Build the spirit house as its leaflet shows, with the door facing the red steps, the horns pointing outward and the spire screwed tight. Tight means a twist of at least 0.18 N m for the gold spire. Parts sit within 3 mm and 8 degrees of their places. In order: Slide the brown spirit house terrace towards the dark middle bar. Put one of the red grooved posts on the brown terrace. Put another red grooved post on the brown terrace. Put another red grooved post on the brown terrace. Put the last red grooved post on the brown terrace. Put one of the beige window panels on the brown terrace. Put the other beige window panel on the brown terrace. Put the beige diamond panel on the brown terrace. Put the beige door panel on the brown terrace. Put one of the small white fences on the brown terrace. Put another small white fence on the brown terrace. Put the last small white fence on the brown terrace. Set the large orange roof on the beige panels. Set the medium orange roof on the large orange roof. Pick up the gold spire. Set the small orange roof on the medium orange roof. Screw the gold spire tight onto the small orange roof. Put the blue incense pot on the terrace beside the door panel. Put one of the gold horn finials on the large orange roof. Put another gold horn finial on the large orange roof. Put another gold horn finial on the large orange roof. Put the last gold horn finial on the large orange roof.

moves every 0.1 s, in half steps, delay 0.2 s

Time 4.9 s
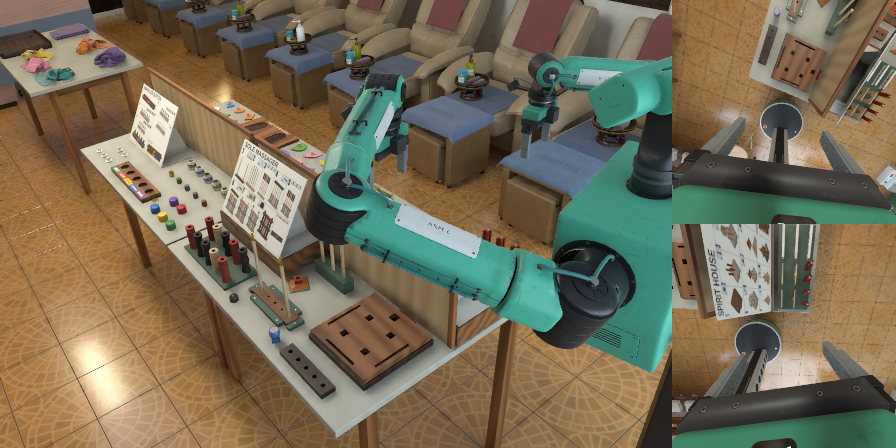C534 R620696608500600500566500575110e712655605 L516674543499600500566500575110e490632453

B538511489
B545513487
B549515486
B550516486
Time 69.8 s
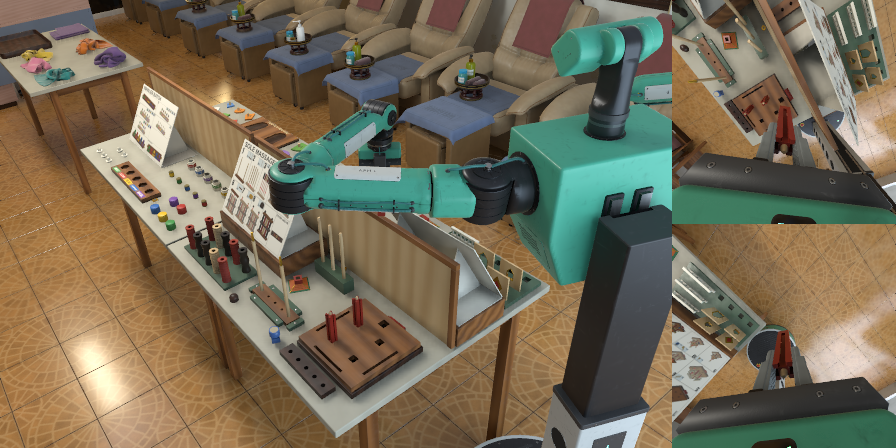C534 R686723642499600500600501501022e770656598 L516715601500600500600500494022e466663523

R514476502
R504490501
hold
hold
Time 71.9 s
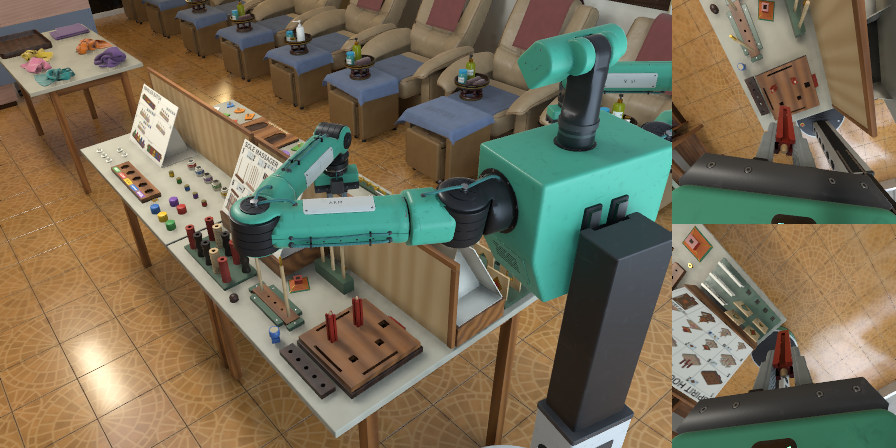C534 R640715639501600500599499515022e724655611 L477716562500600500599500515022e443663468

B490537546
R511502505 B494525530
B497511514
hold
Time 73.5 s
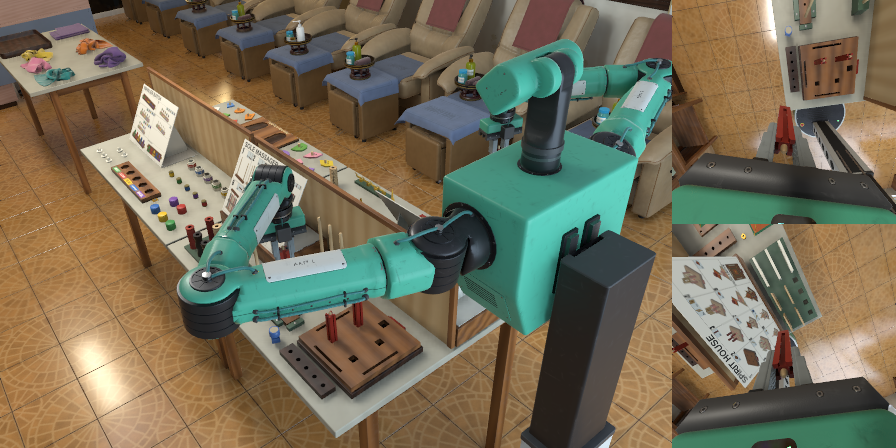C534 R602715629500600500595500531022e695656614 L455715526500600500595500531022e436663434

L542584527500490500500
L547594530502488501500
L547596530502488501500e489526562
L547594528501488498500e490526563
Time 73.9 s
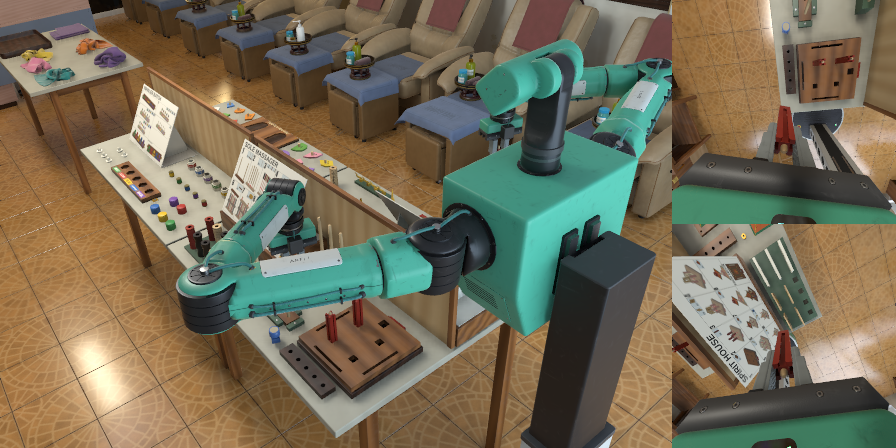C534 R602715629500600500595500531022e694656614 L463734532500600499592501538022e434667444

L545594526501488498500
L547594528502488501500
L547594528502490501500
L546596529503490500500
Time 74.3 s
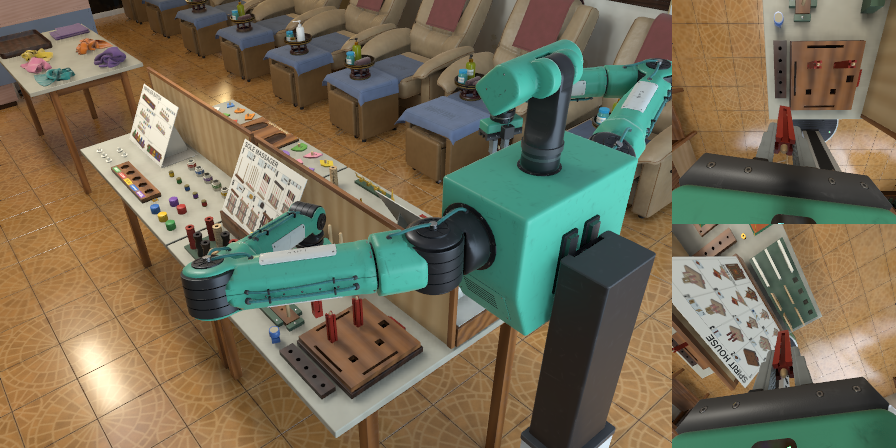C534 R602715629500600500595500531022e695656614 L472752538500600499589500545022e432675458

L546596529501488498500e510552573
L546594529500488500500e515554574
L544594528502488501500e520558570
L542596524502490501500
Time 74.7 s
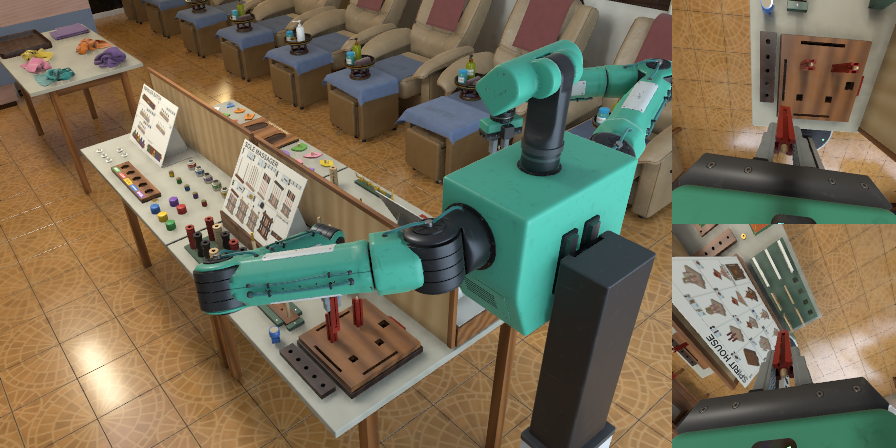C534 R602715629500600500595500531022e695656614 L482773544500600499585500553022e434686473

L534592521502490501500
L523572512
L511550506
L503526500
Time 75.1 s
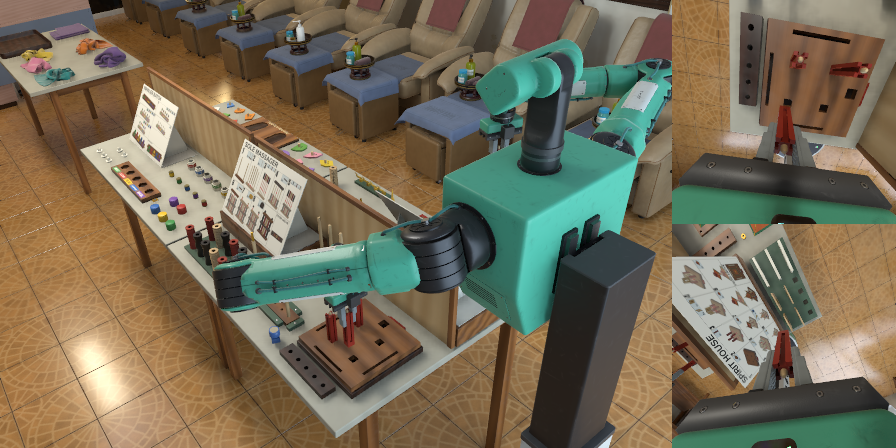C534 R602715629500600500595500531022e695656614 L490793550500600500581501559022e439699484

hold
hold
hold
hold
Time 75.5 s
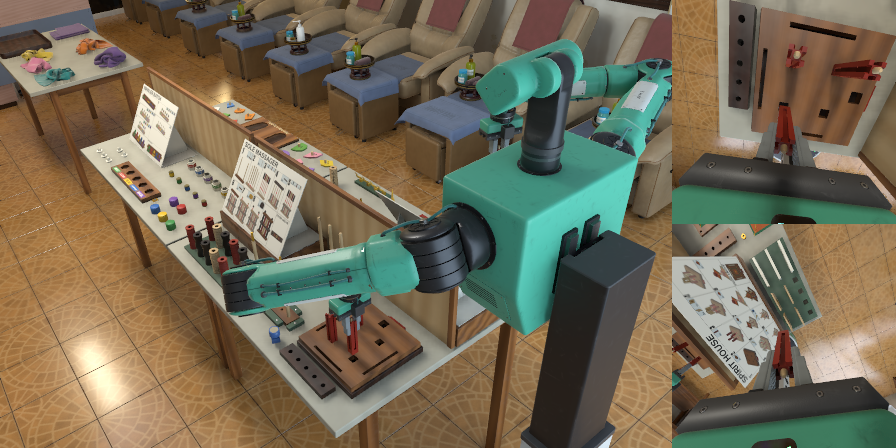C534 R602715629500600500595500531022e695656614 L491798550499600500581500559022e440701485

hold
L495498496
hold
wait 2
L501512496
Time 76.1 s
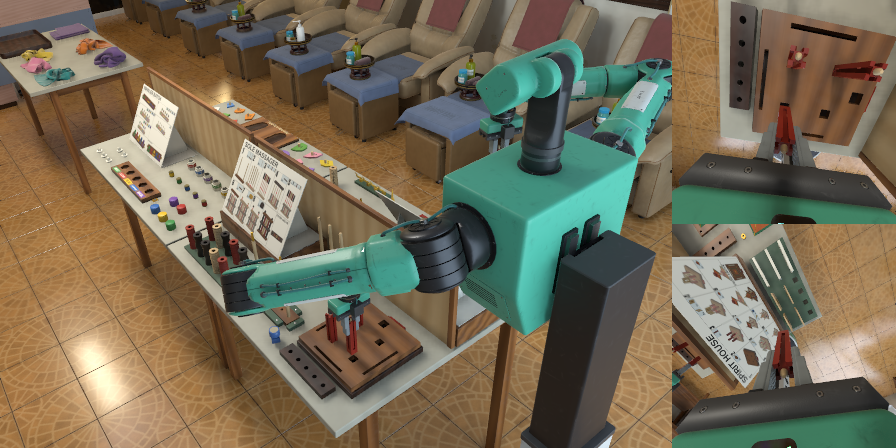C534 R602715629500600500595500531022e695656614 L490798550499600500581500559022e440701484

L501524496501500498500e505508506
L501528496
L502522497
L501520496
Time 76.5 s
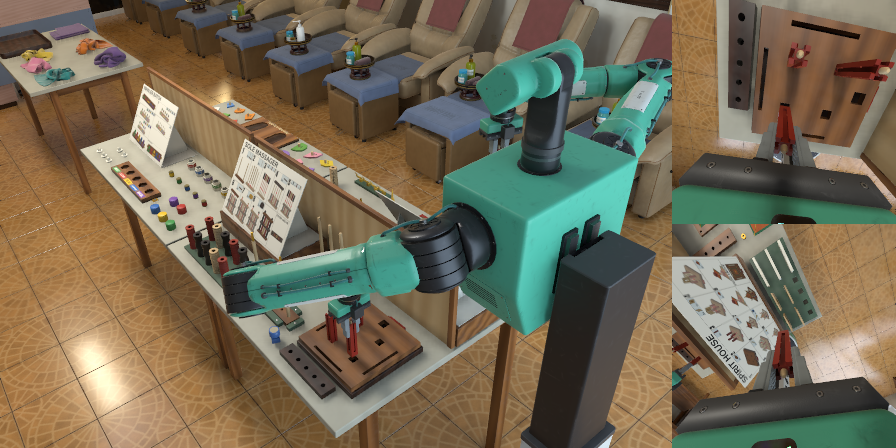C534 R602715629500600500595500531022e695656614 L490802550500600500581500559022e441702485

L500518497
L501518498
L500518497
L500518497
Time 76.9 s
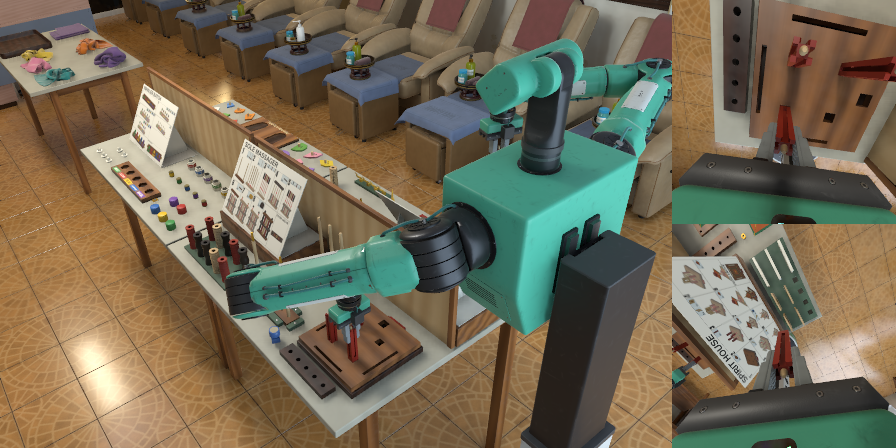C534 R602715629500600500595500531022e695656614 L490806550500600500581500559022e442705485

L500516497
L501510498
hold
hold
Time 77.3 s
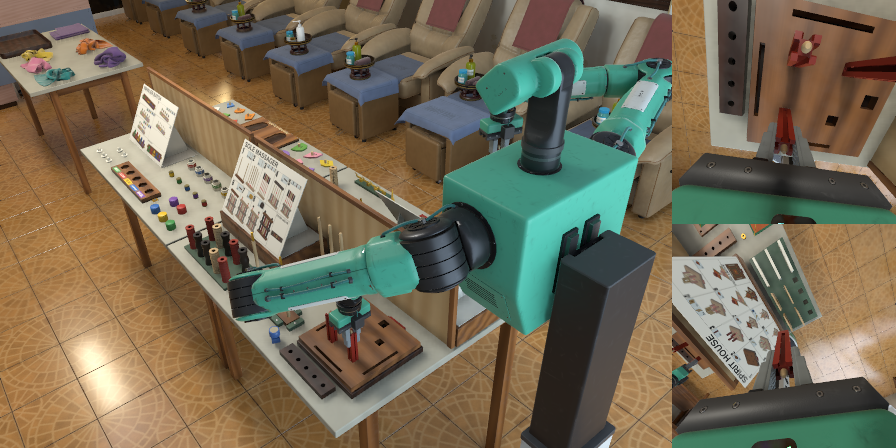C534 R602715629500600500595500531022e695656614 L490810550500600500581500559022e443706486

hold
L500498497500500500500
hold
hold
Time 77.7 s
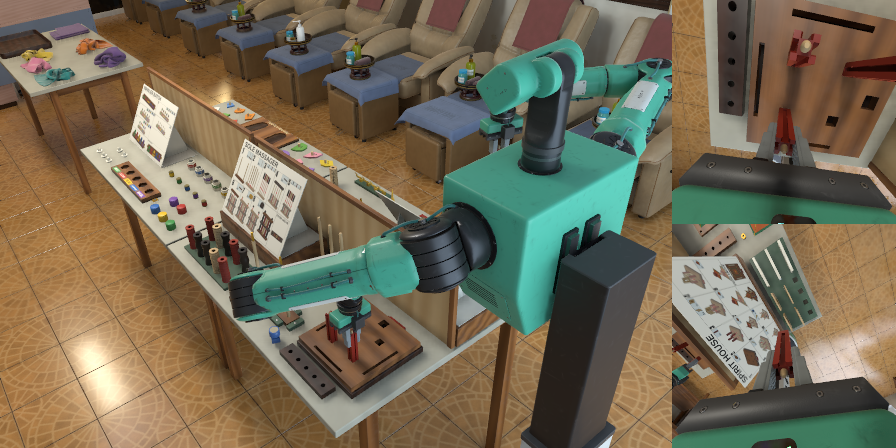C534 R602715629500600500595500531022e695656614 L491810550500600500581500559022e443706486

hold
R482498481500498500500 L500500497500500500516
R460500467500496500500 L500496497
R435504454500494500500 L500476497
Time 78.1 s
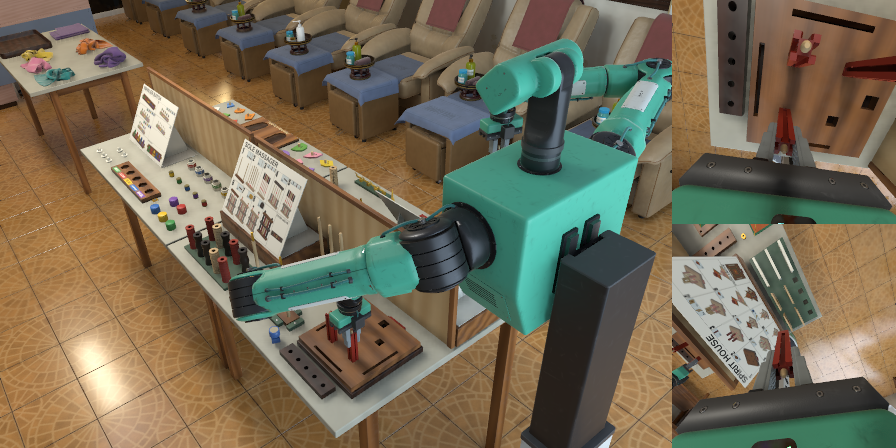C534 R601715628500600500595501532022e693655615 L491810550500600500581500559024e443706486

R418506443500492500500e415470546 L497452498
R409506434500490500500e400462547 L495424496
R410504433500490500500 L493402492
R412504431502492501500 L483392482500502500500
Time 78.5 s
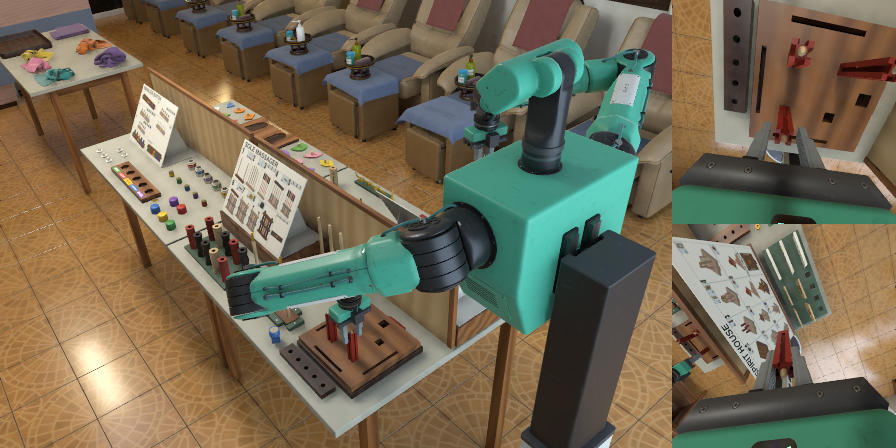C534 R583717616501600500593499538022e677649624 L490798550500600500581500559038e440702484

R412506431500492503500 L472394474500506500500e474434455
R412506434499490502500 L462400467498510499500e475432446
R411506436499490502500 L456402465498512499500e478434436
R411506436500492500500 L453406462498512499500e484442431
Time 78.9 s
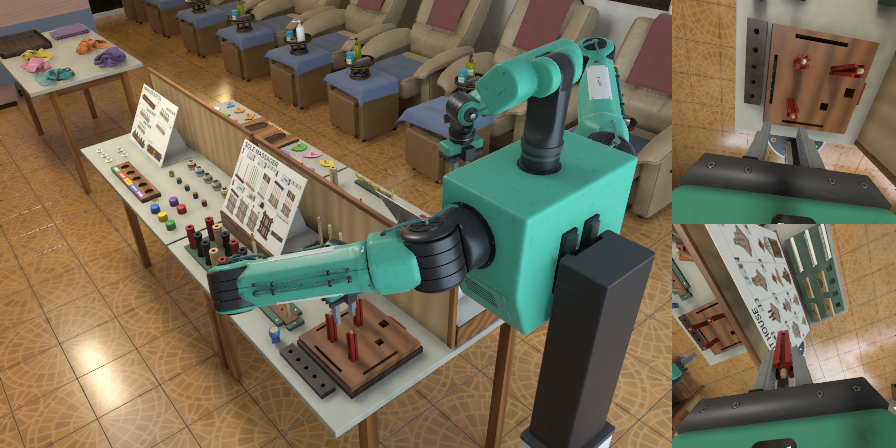C534 R566718603500600500590500543022e653644631 L484778546500600501583500556038e435688474

R414508435500492500500 L452404464500512500500e490446427
R415516436500490503500 L453404462500512500500e496450429
R418528439500492503500 L455406464498510499500e498454429
R431550448500494500500 L455404464498510499500e505460434
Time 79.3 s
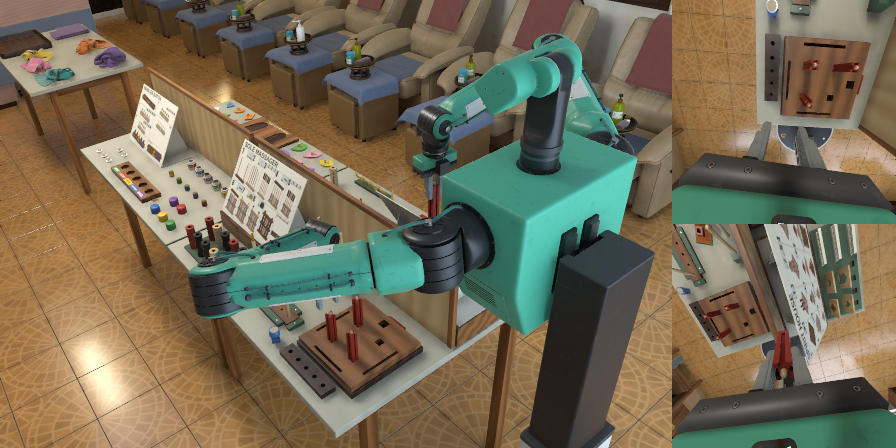C534 R547721590500600500587500549022e627642632 L474758538500600501588499548038e433676458

R443572460499494502500 L455404464499512502500e506460432
R455588466499494502500 L456404465499512502500
R462594471 L458406466498512499500
R465596474502496501500e431556486 L456406465500512500500
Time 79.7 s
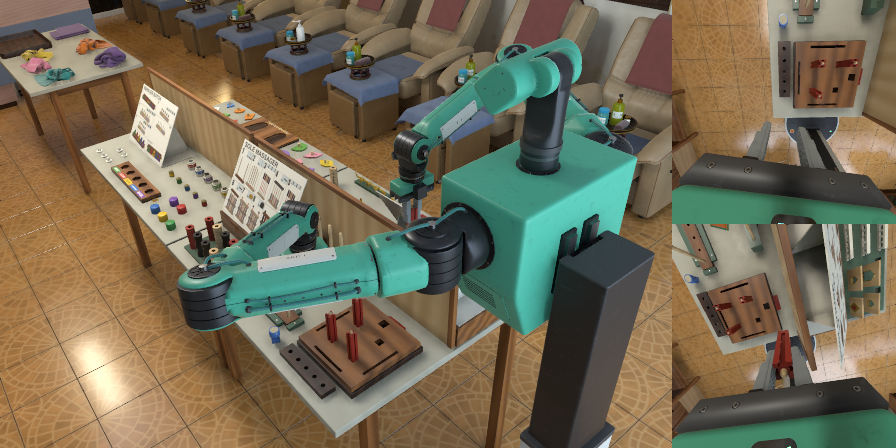C534 R532738579501600500585499553022e606650630 L462735529501600500592499540038e434668442

R463596472e432556481 L458410466499510502500
R464596471500496503500 L468428473499508502500
R466596472499496502500 L479452482
R465596474500496500500 L492476491498502499500
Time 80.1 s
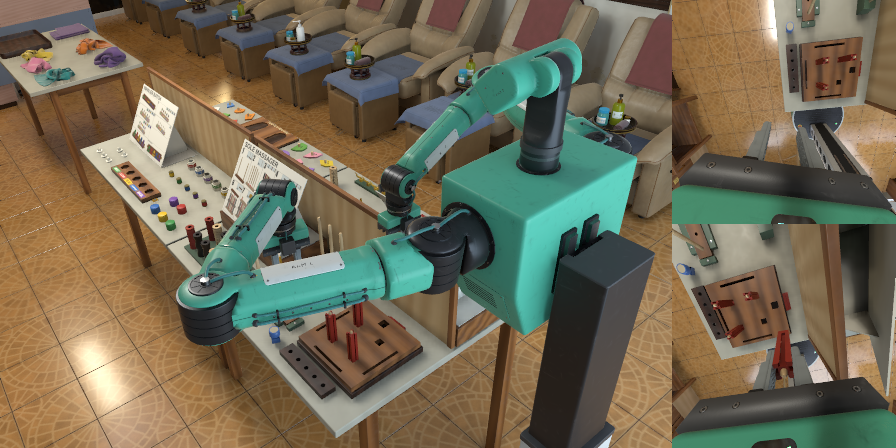C534 R525756574500600500584500555022e592662626 L455719523500600501594499533038e437664431

R464596475502496501500
R464596475502496501500
R465596474500496503500
R469594474500496503500
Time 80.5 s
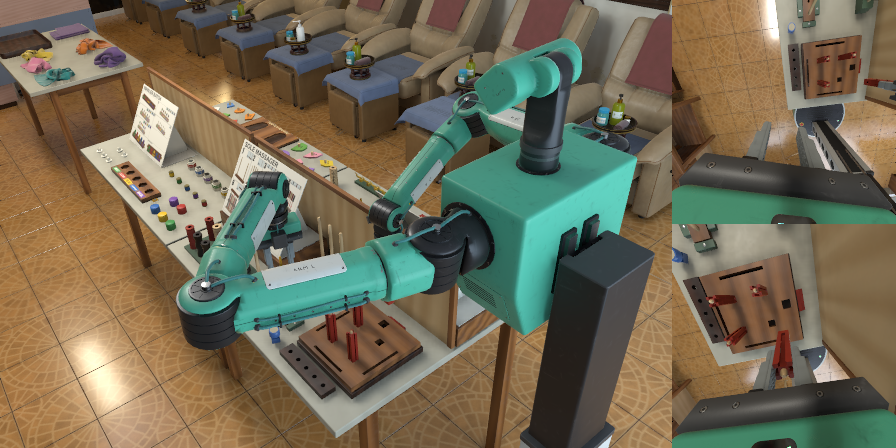C534 R516777568501600500582499557022e580678619 L453717522501600500595499532038e438664430

R476590479500496500500
R484572488
R494552495
R500526500
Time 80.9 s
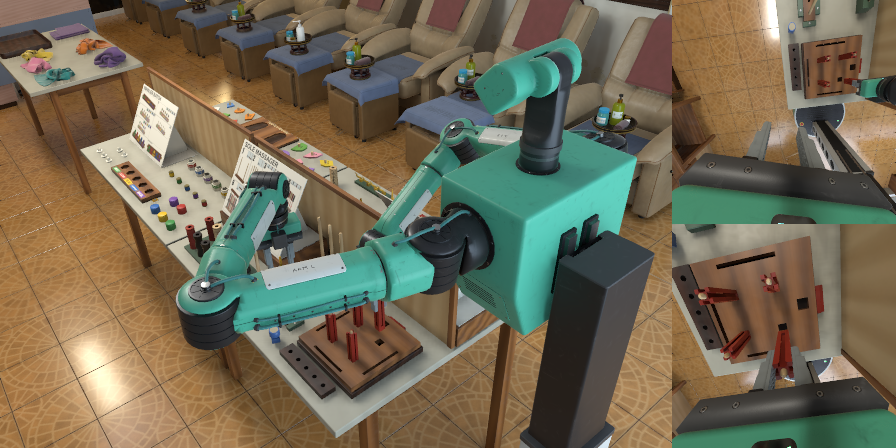C534 R510796563501600500580499559022e573692611 L453717522501600500595499533038e438664430

R504506501
hold
hold
hold
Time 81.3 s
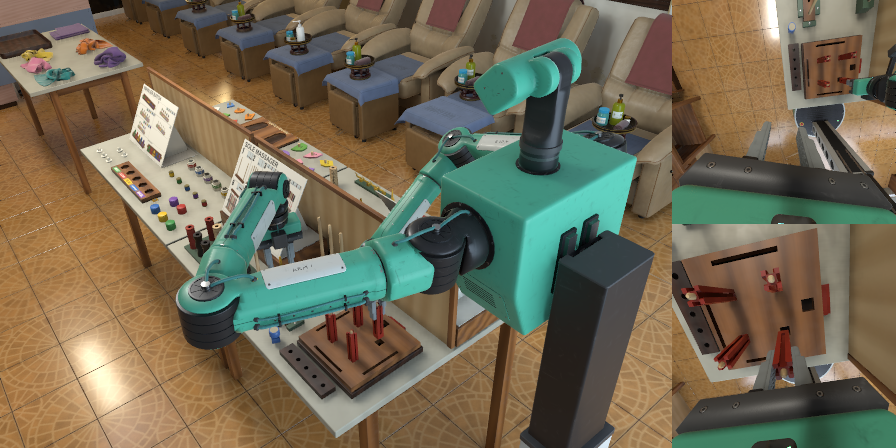C534 R510799563500600500580500559022e573694610 L453717522501600500595499533038e438664430

hold
R502498501 L504498501
L507498500
R503498502 L507496500
hold
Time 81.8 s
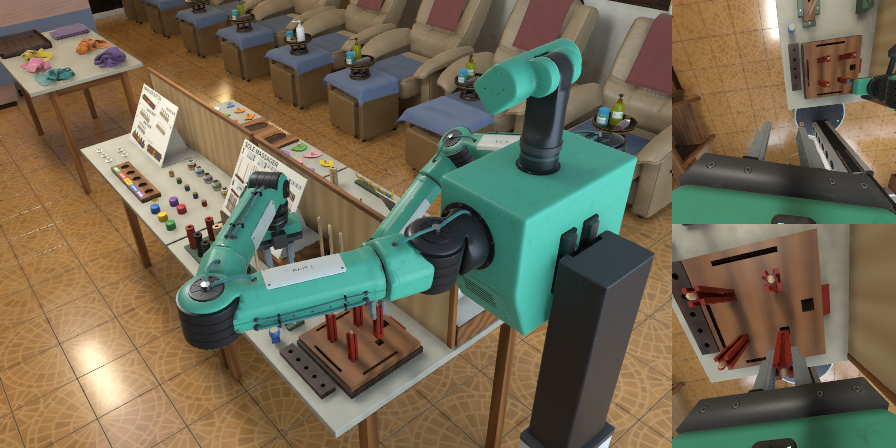C534 R510799563501600500580500559022e573694610 L453717522501600500595499533038e438664430

hold
hold
R506514499500498503500
R508528499
R508530499499498502500
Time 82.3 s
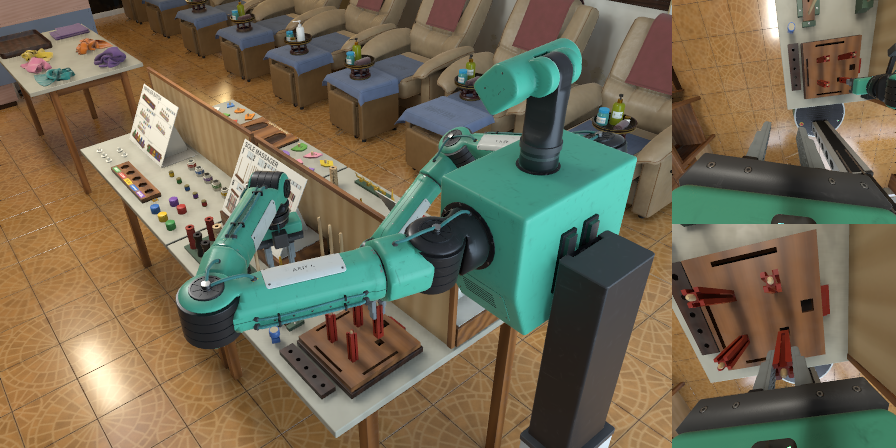C534 R510799564500600500580500560022e573695610 L453717522501600500595499533038e438664430

R504524501
R503522500
R503522500e493514490
R503522500e493512490
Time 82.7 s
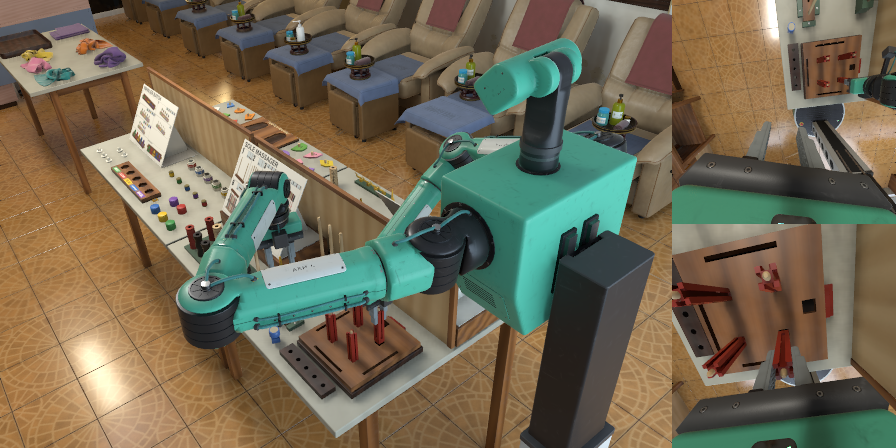C534 R510806564499600500580501561022e574699609 L453717522501600500595499533038e438664430

R501520498
hold
R504502498
hold
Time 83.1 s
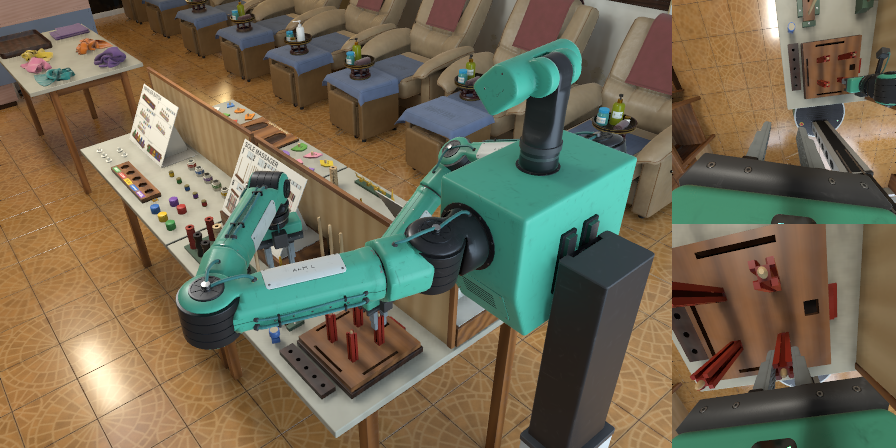C534 R510810564500600500580500560022e573701607 L453717522501600500595499533038e438664430

R503502500
R503498500
hold
hold
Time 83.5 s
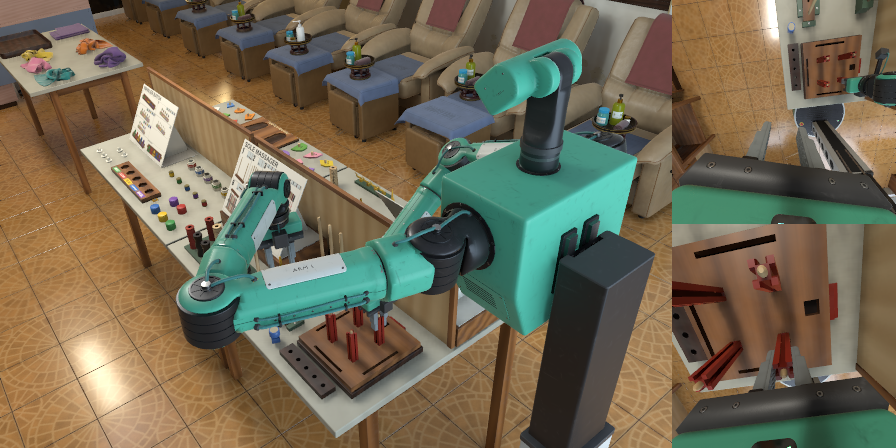C534 R510810564500600500580501560022e573701607 L453717522501600500595499533038e438664430

hold
R503498500500500500516
hold
hold
hold
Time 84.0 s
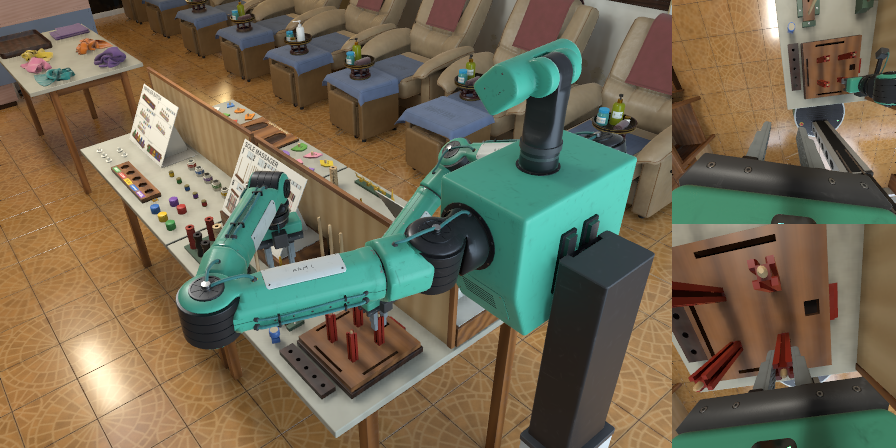C534 R510810564500600500580501560038e573701608 L453717522501600500595499533038e438664430

hold
R504480498
R504456498
R504426501
R508402503
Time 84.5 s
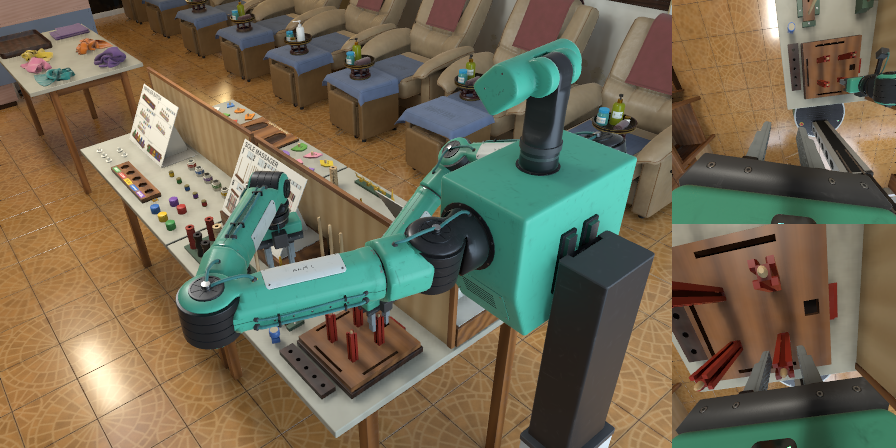C534 R511808564500600500580501561038e573698609 L453717522501600500595499533038e438664430

R520392513500502500500
R535396524500504500500
R548402533500504500500 L504498501
R557406538500506500500
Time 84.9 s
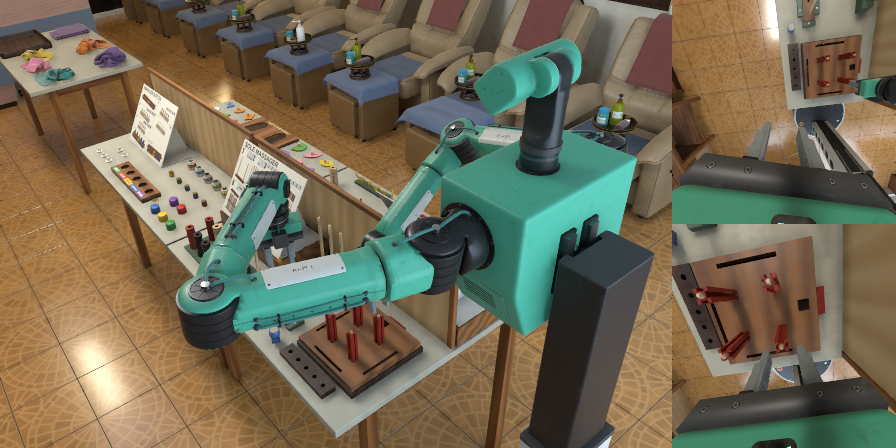C534 R514785566499600500580501560038e578683617 L453717522501600500595499533038e438664430

R562410541498506499500
R562412541498506499500e568432539
R562412541501506498500
R563414542501508498500
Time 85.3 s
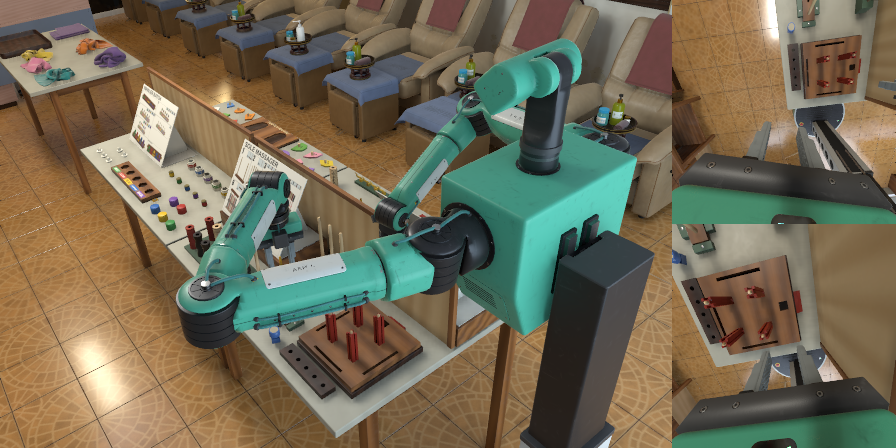C534 R524768574499600499582501557038e592669626 L453717523501600500595499533038e438664430

R568420546498508499500
R574428551498508499500
R581438556500508500500
R587448558501508498500e609462512
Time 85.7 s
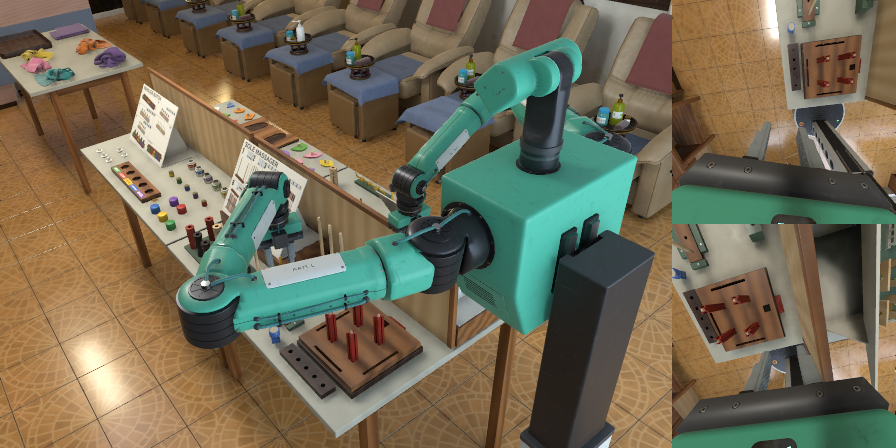C534 R539749585499600500586501552038e611656632 L453717522501600500595499533038e438664430

R588454559500508497500e614466505
R588456559498508499500e617478498
R587456560500510500500e622480491
R589456562501510498500
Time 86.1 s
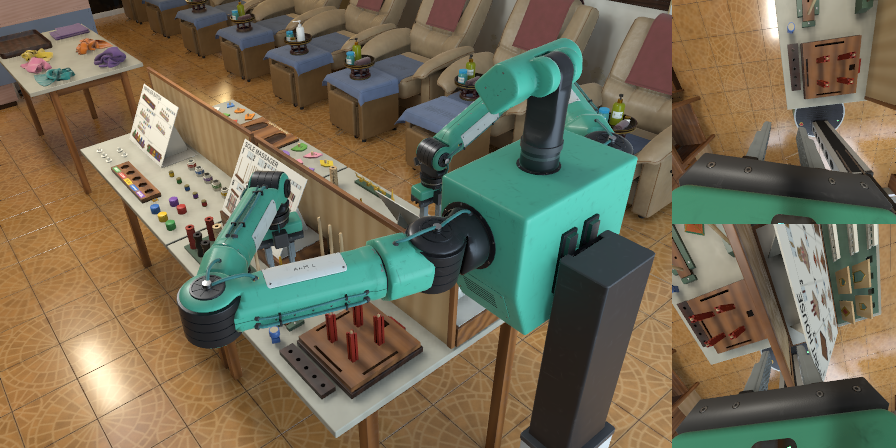C534 R555740596499600500588501547038e637649634 L454717522501600500595499533038e438664430

R590456560500508497500
R590456560500508497500
R587456560501510498500
R587456560501510498500e606504459
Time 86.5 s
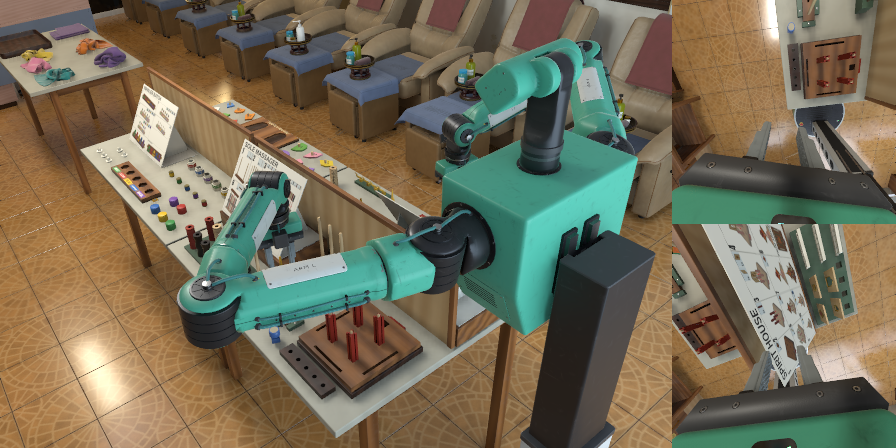C534 R576729611500600499591501541038e664648629 L454717522501600500595499533038e438664430

R586456559500508500500e596506455
R584456558500508500500
R570464547501508498500
R549474534500506497500
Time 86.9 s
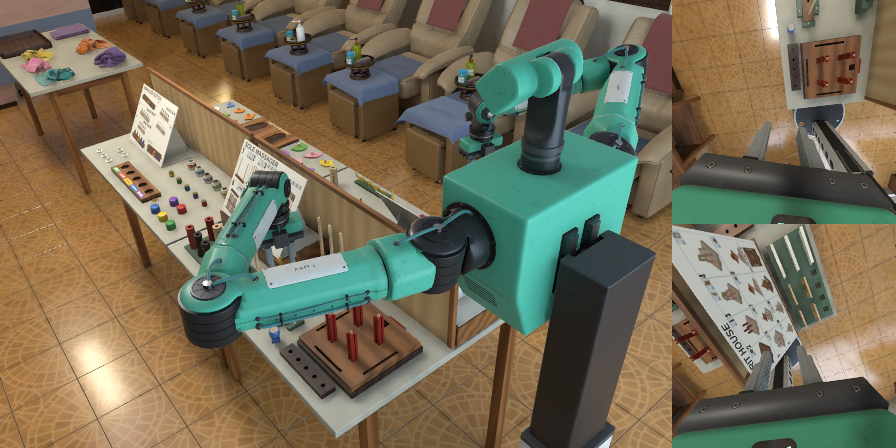C534 R593720623499600499594501535038e686650619 L454717522501600500595499533038e438664430

R526486519
hold
R501498498
R501498498
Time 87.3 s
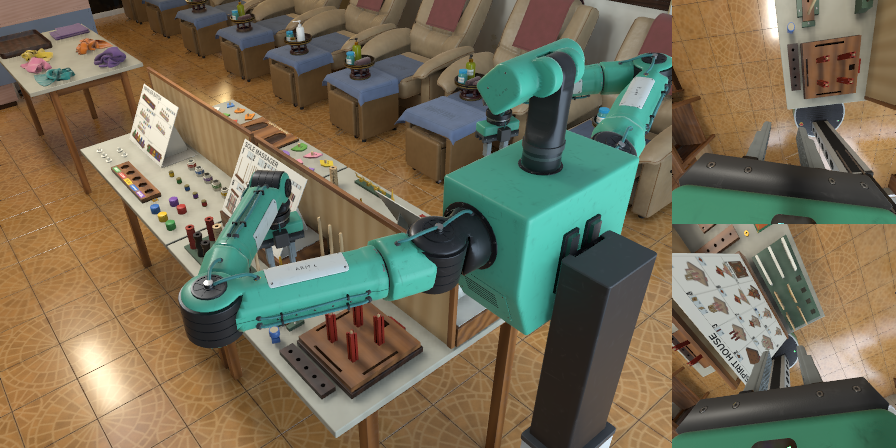C534 R600717628500600499595501532038e692653616 L454717523501600500595499533038e438664430

hold
B501496493
B502488479
B503479463
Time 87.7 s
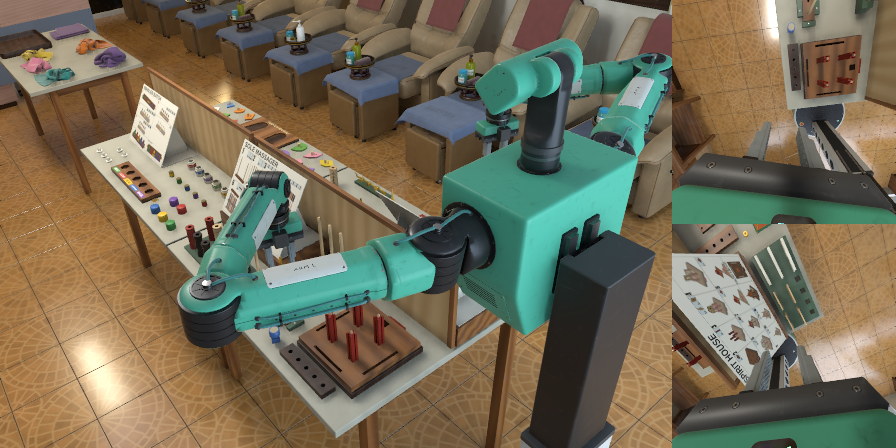C534 R600716628500600499595500532038e693653615 L454717523501600500595499532038e438664432

B504470450
B505464439
B505460432
B505460431
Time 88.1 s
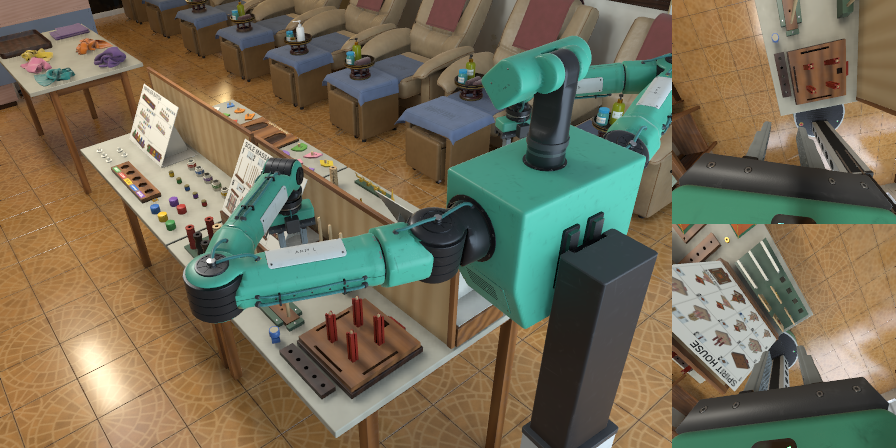C534 R624716633500600499598500521038e720653608 L466717546501600500598499521038e440664462

B505462435
B504468443
B503475455
B502484471
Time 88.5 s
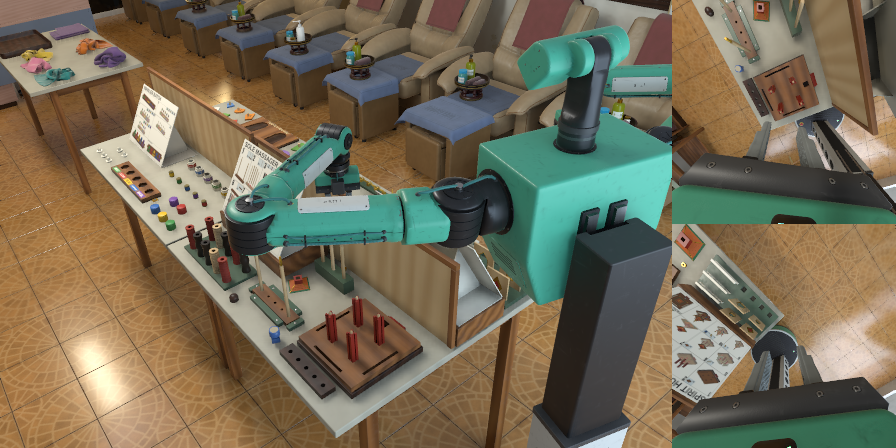C534 R667717636500600499600500501038e752653592 L495716581501600499600499501038e451664501

hold
hold
hold
hold
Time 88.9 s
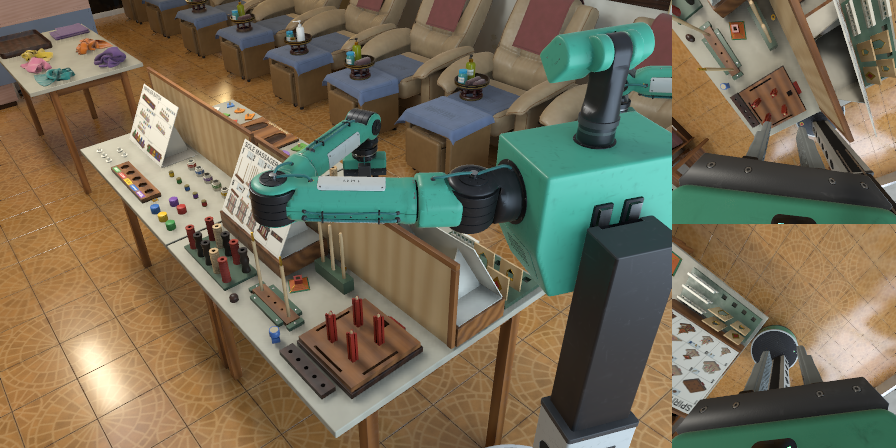C534 R681717634499600499600501494038e760652587 L506716591500600499600500494038e455664511

hold
hold
hold
hold
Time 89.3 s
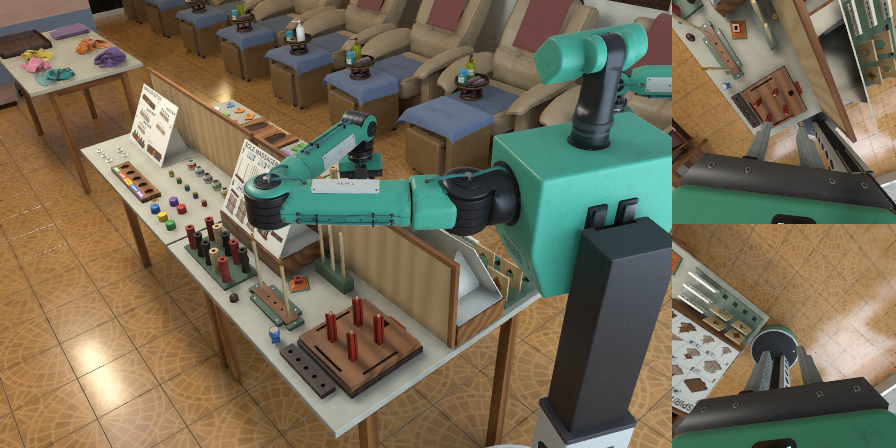C534 R680716634500600499600500494038e760653587 L505717591501600499600499494038e455664512

hold
L501500498500500500488
L522508504500496500500
L546518512500492500500
